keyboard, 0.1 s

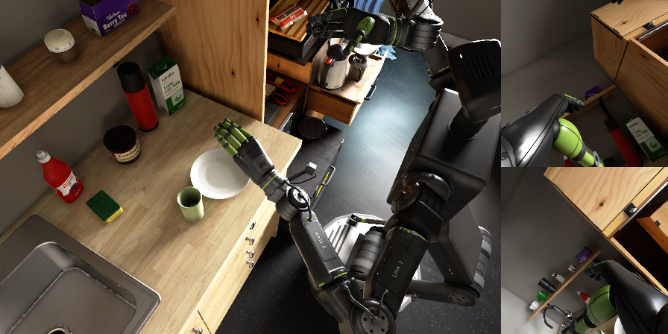R 173 480 671, -82 4 -58, -58 -5 81, 96, tips 15 -12 123, 21 106 124, 4 106 125, -13 107 122, -28 104 102. L -44 716 558, -63 39 67, 29 92 -26, 96, tips 15 12 123, 21 -106 124, 4 -106 125, -13 -107 122, -28 -104 102. Camera 990, 0 83 56, 100 0 0

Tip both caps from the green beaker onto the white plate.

L> a11 f15 s12 i6 q4 l9
